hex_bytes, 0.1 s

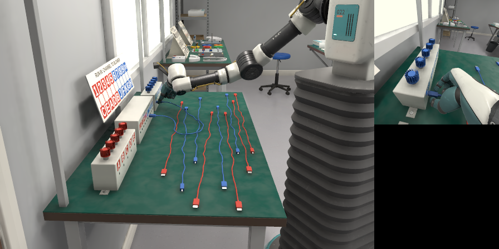R -137 458 1572, -51 85 12, 21 -1 98, 7, tips 14 31 124, 15 63 126, 6 44 72, -10 39 63, -22 39 57. Base. Camera 507, 0 35 94, 100 1 0

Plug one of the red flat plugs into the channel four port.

80D8037DD800800800EA4800800800800800800800800800800800800800800800800800800
